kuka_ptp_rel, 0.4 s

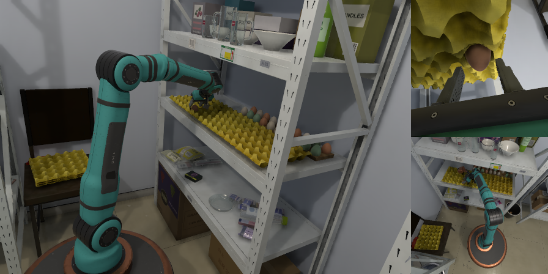R joints 50 6 99 46 62 -84, 629 -461 967, 68 19 -71, -27 96 0, 53. Base. Camera -827 -140 1410, 89 -24 -39, -22 -97 10

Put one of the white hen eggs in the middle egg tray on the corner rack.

PTP_REL {A1 4.14, A2 6.13, A3 -9.28, A4 -0.65, A5 5.11, A6 -0.59}
